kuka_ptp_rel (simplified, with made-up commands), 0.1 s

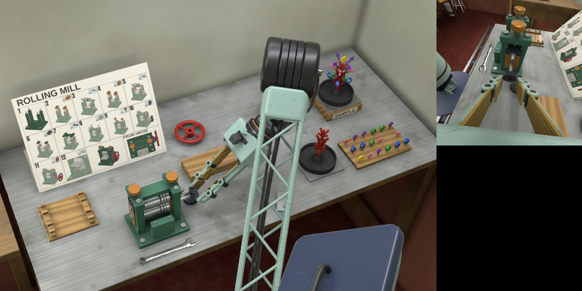R joints 127 42 109 40 66 -154, -172 -591 73, 72 -2 -70, -3 -100 0, 39. Torso joints 33. Base. Camera 411 469 1611, -34 -58 -74, -88 47 4

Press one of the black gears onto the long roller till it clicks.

PTP_REL {A1 -0.01, A2 0.04, A3 -0.05, A4 -0.01, A5 0.02, A6 0.03}
GRIP(30.4)
